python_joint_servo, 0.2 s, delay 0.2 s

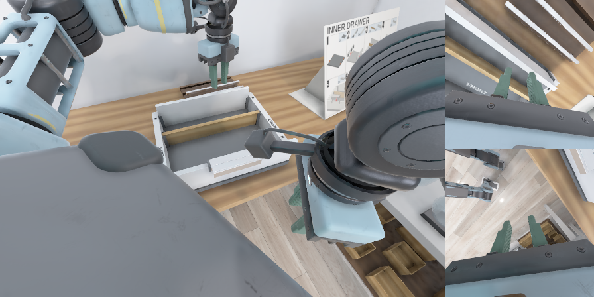R joints 127 9 -78 117 103 -98 -13, 329 18 170, 0 0 -100, 84 54 0, 32. L joints 140 55 -106 85 -79 92 -66, 556 389 149, -1 0 -100, 100 -9 -1, 30. Torso joints 368. Base. Head 41 52. Camera 185 50 442, 47 41 -78, 66 -75 0
right.servo_j([2.221, 0.162, -1.363, 2.040, 1.790, -1.719, -0.232])
right.gripper.move(0.032)
left.servo_j([2.445, 0.966, -1.856, 1.491, -1.372, 1.602, -1.157])
left.gripper.move(0.030)
torso.move(0.368)
base.move(0.000, 0.000, 0.000)
head.move(0.718, 0.900)

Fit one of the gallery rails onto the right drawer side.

right.servo_j([2.218, 0.163, -1.365, 2.040, 1.788, -1.718, -0.233])
left.servo_j([2.435, 0.935, -1.895, 1.366, -1.365, 1.572, -0.947])
torso.move(0.369)
